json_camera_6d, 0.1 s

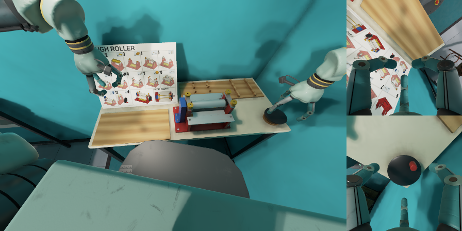R 515 -29 540, 0 57 82, 98 -15 10, 118, tips 0 -67 147, 58 33 147, -59 34 147. L -257 -107 456, 1 56 83, -13 82 -56, 35, tips 0 26 133, 22 -13 132, -22 -13 133. Base. Camera 514, 0 -57 -82
{"right": {"position": [0.515, -0.029, 0.540], "rotation": [-0.179, -0.810, 0.559, 0.984, -0.149, 0.099], "gripper": 0.118, "thumb": [0.000, -0.067, 0.147], "index": [0.058, 0.033, 0.147], "middle": [-0.059, 0.034, 0.147]}, "left": {"position": [-0.257, -0.107, 0.456], "rotation": [0.992, 0.099, -0.077, -0.126, 0.819, -0.559], "gripper": 0.035, "thumb": [0.000, 0.026, 0.133], "index": [0.022, -0.013, 0.132], "middle": [-0.022, -0.013, 0.133]}, "base": [0.000, 0.000, 0.000]}

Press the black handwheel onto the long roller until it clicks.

{"right": {"position": [0.515, -0.011, 0.566], "rotation": [-0.179, -0.809, 0.559, 0.984, -0.149, 0.099], "gripper": 0.118, "thumb": [0.000, -0.067, 0.147], "index": [0.058, 0.033, 0.147], "middle": [-0.058, 0.034, 0.147]}, "left": {"position": [-0.257, -0.107, 0.456], "rotation": [0.992, 0.099, -0.078, -0.125, 0.819, -0.560], "gripper": 0.036, "thumb": [0.000, 0.026, 0.133], "index": [0.022, -0.013, 0.132], "middle": [-0.022, -0.013, 0.133]}, "base": [0.000, 0.000, 0.000]}
